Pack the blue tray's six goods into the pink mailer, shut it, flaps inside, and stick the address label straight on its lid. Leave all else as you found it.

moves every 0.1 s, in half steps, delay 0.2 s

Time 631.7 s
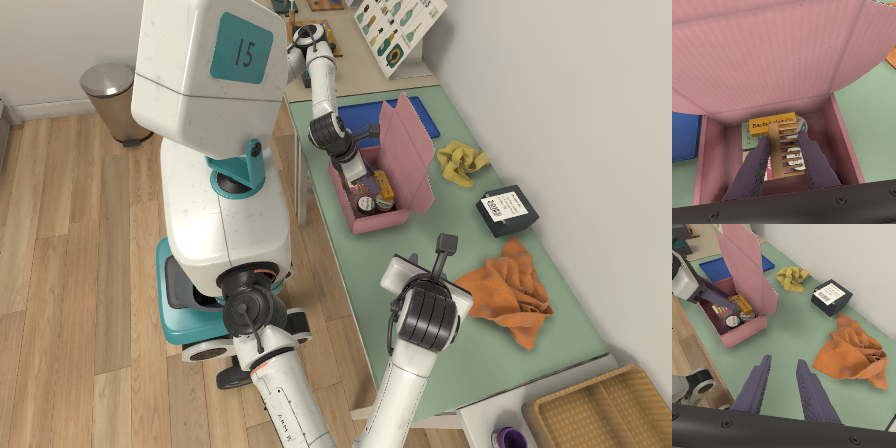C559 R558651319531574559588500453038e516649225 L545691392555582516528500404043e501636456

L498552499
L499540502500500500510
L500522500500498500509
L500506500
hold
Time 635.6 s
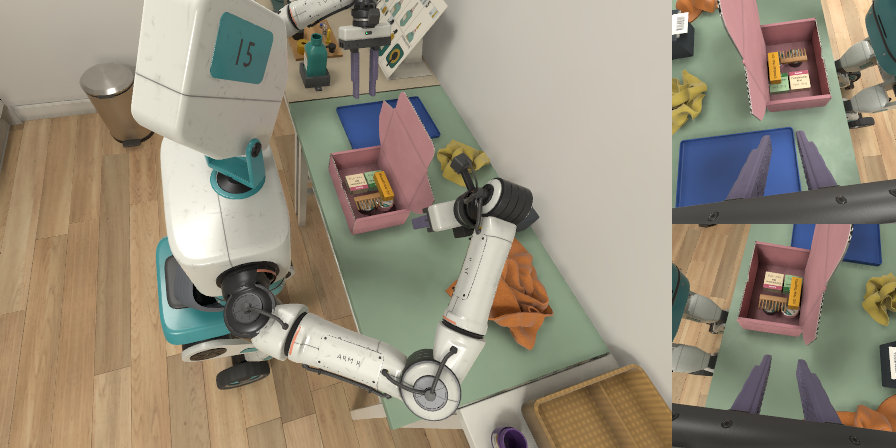C559 R567665352489591539596500529038e550642265 L535665454513591461405500468038e464645482

B458500495
B465500496
B480500498
hold
hold
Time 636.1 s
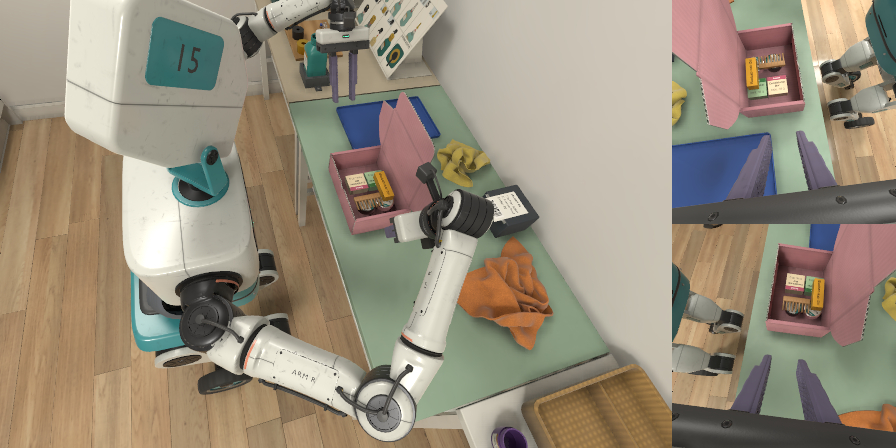C559 R549665344490591539596499527038e532642259 L519665447513591461405500470038e449645477

hold
hold
hold
hold
R521500508 L519500507
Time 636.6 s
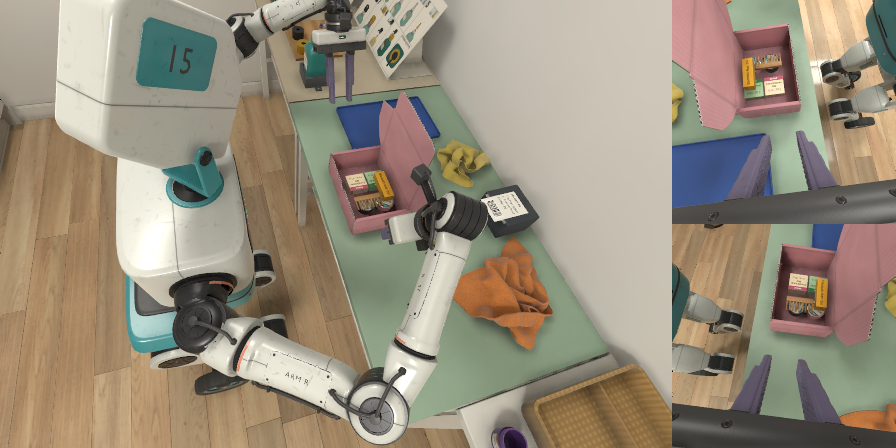C559 R548665344489591539596499527038e530642258 L519665447513591461405500470038e448645476

R545500518 L541500515e530486488
R567502529500498500500 L564502524500498500500e545474479
R580500534 L578500527502496501500e558472468
R585500538 L583500523
R578500540 L581500516
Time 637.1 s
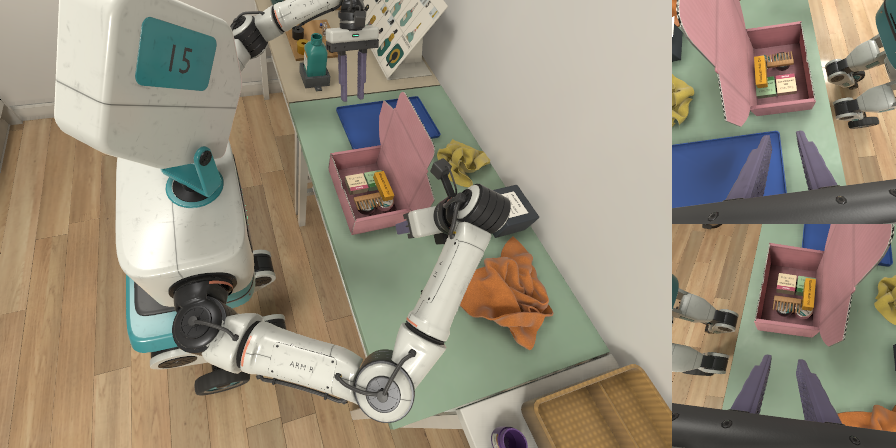C559 R559665349488591539596500528038e533641265 L529665450513591461405500469038e454642474

R559500535501500498500 L564500507501498498500
R539500525 L543500501
R519498513 L521500499
R507498506
hold
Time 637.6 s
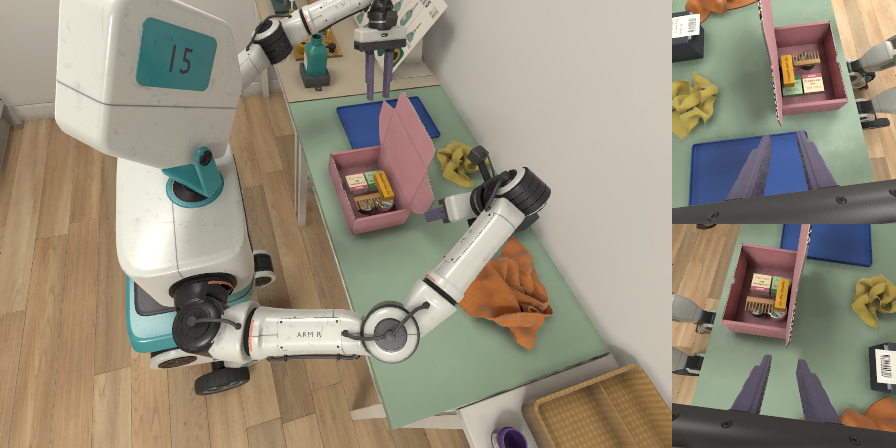C559 R575665358488591539596501529038e535637284 L546665453513591461405500468038e471636462

hold
L502500501
hold
R502500501
hold
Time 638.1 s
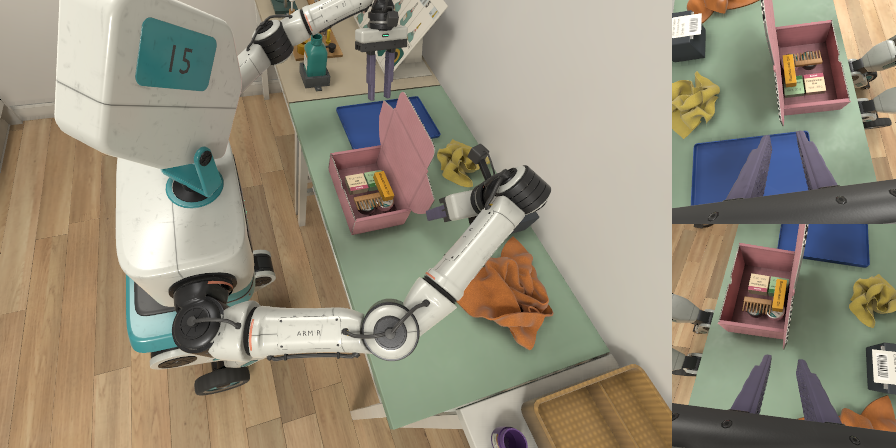C559 R576665358489591539596500528038e535637285 L546665453513591461405500468038e472636461

hold
hold
R496502514494498498493 L504504486506504502494
R491506526489498495484 L508506471512506503484
R488510538485500494500 L513508460515504504500
R487510542485500494500 L514508456515502504500
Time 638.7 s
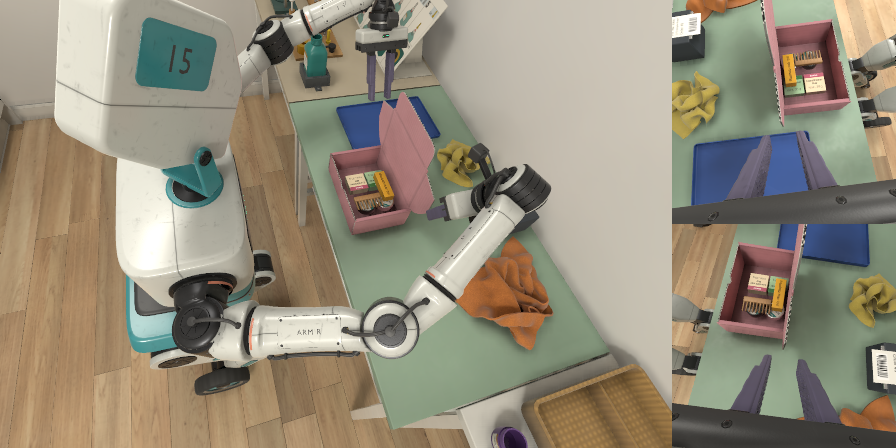C559 R575665359489592538596500529038e535636287 L547665452513592463405500469038e472636461

R488506536486500496500 L512508464514500504500
R493506525490500497478 L507506473510500503478
R496504514 L504504485
R498502506499500498500
hold
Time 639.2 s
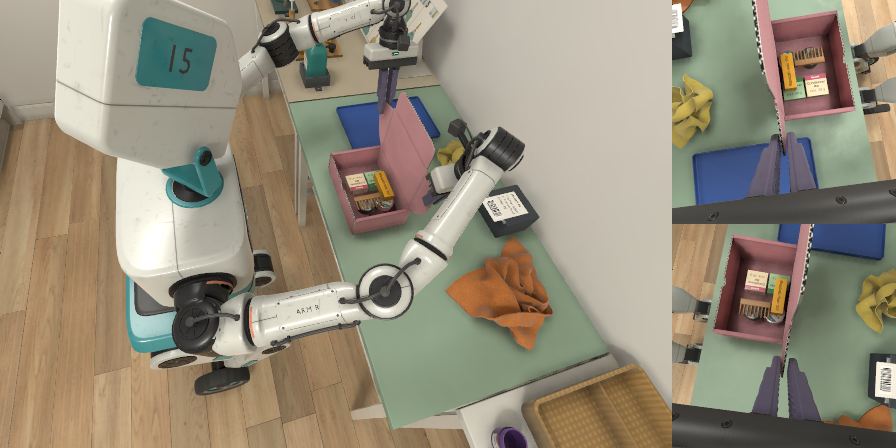C559 R572667369493596525596500530003e533633299 L550667442509597475404501470003e476635457

R498502506500502500500 L502502494500500500500
R496502505500508500500 L500502494500492500500
R493502504501518498500 L496502491500482500500
R489502503501530498500 L492502490500472500500
R484502504500538500500 L489502487500462500500
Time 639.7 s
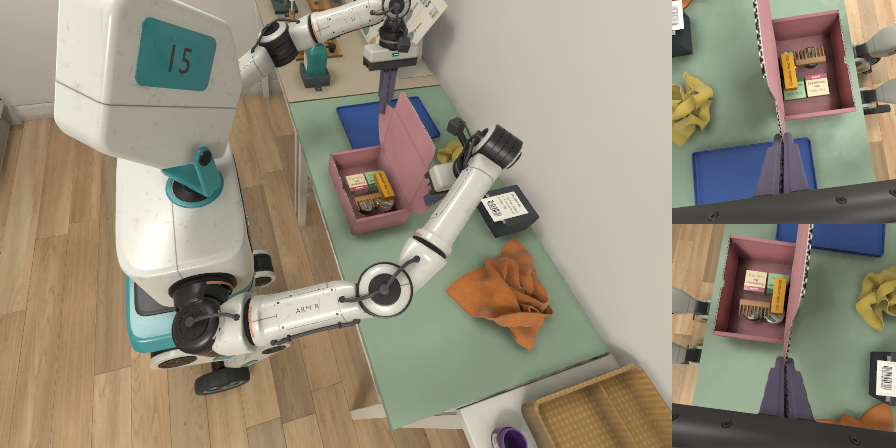C559 R572667368493597525596500527002e533633299 L549667442509597476405501467002e475635458

R480502505500546500500 L488502484499454502500
R479502507500552500500 L486502482499448502500
R479502509500554500500 L487502480499446502500
R478502511500554500500 L487502478498448501500
R480502513499554502500 L490502477498448501500
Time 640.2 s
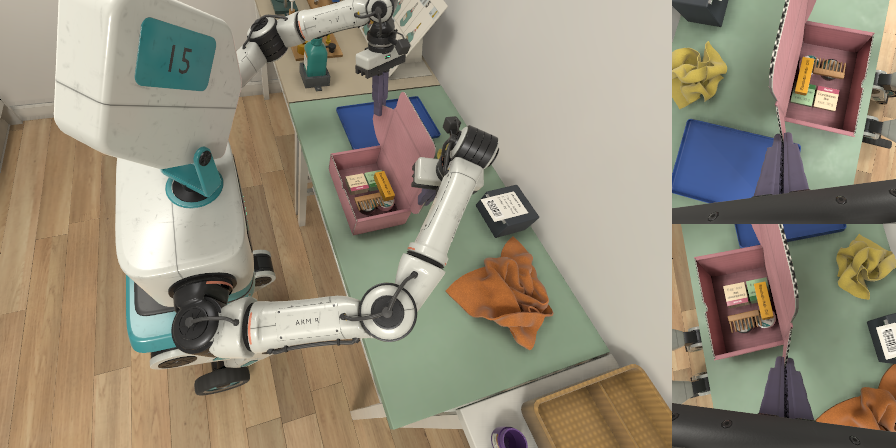C559 R568667368504596526599499488002e534633290 L546667440518597481425501434002e468637465

R480502513499554502500 L492502477498446501500
R479502515499554502500 L494502476498446501500
R481502516499554502500 L494502476498448501500
R485502517499554502500 L497502474498448499500e505480491
R487502517500552500500 L499502475498448499500
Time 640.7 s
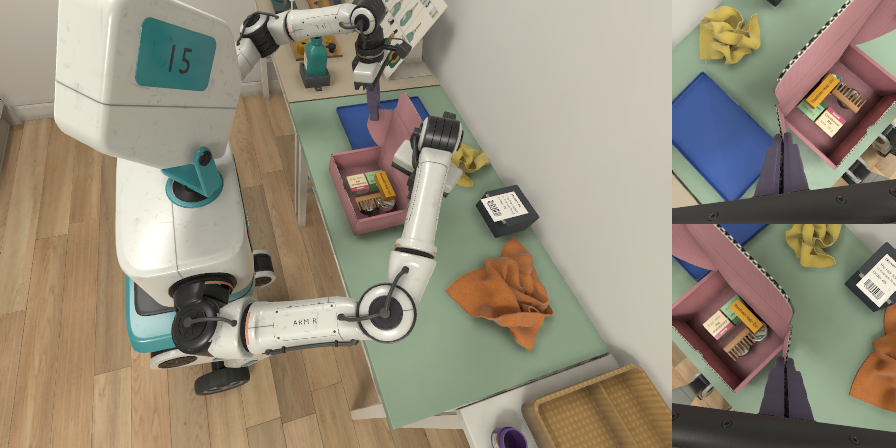C559 R563667371517596521579500439002e533630289 L543667435525596492469501405002e464635467

R485504517501552498500 L499502475499448498500
R483504516501550496500 L498504477500450494500
R486506513504542493500 L498504479500458492500
R487506509505532491500 L496506482501468490500
R483510502507518483500 L489510489503482482500
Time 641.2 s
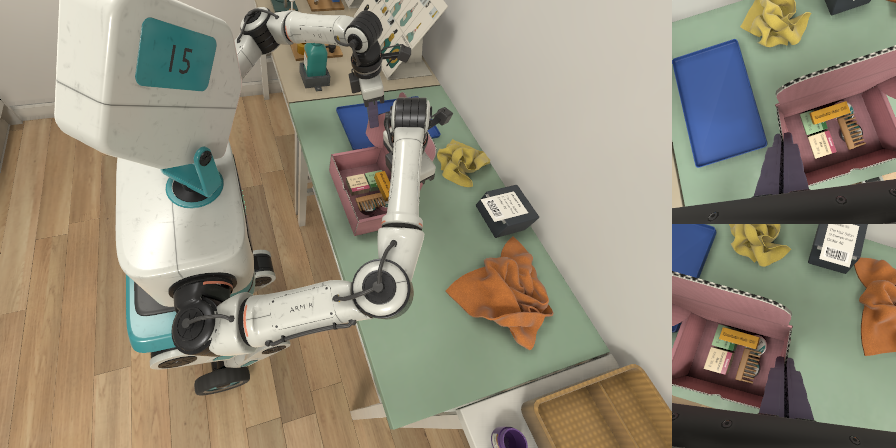C559 R559667375527596511539500408002e530625297 L542668429528596506519501402002e465631464

R478516496507506475500 L479516492505494472500
R474520491509502467500e497488466 L473520493509498467500
R470524490509500465500 L472524490510500463500
R472526490509500465500 L471526492510500463500
R475526493509500467500 L475526493509500467500
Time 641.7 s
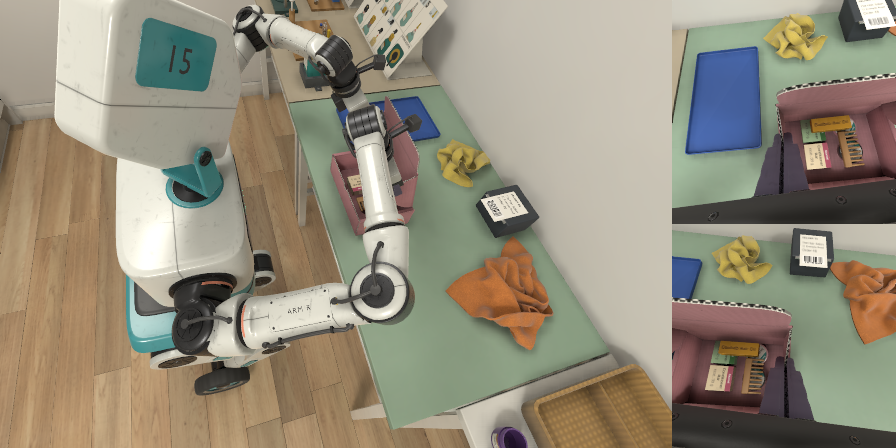C559 R553671376548587514524502403002e529622292 L538671426547587516534499406002e458633469

R483522493507502475500 L481524493507500473500
R489516495505502483512 L487518494503500482500
R494508498 L494508498501500490500
R498502499501500498500 L498502499
hold
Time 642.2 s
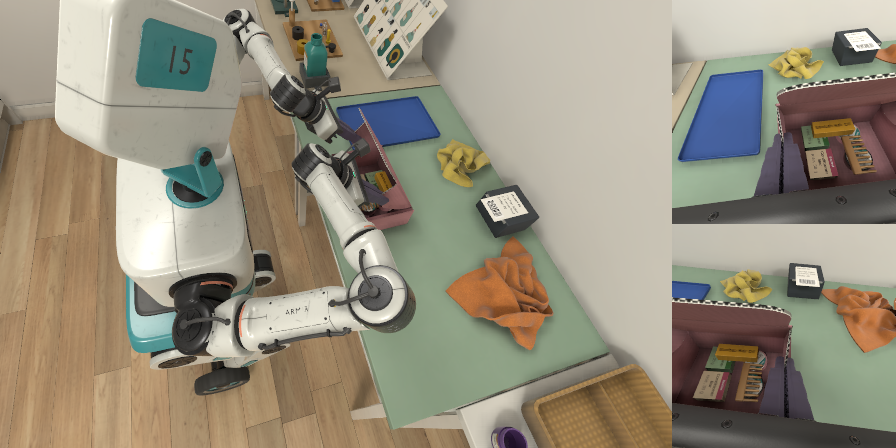C559 R547677374571567521525503403002e529621291 L532677424570568523534498406002e450639474

R496498499499500504508
R485480496495500511500
R475462491493498517500
R478460488492484512500
R488470484491468504500
